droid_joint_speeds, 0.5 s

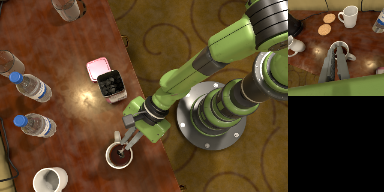R joints 7 36 124 -37 -41 -150, 496 38 181, 70 34 -63, 44 -90 0, 8. Camera 447 79 935, -6 -20 -98, -94 35 -1

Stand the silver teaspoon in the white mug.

[0.00, 0.28, -0.02, 0.29, -0.22, -0.23, 1.00]
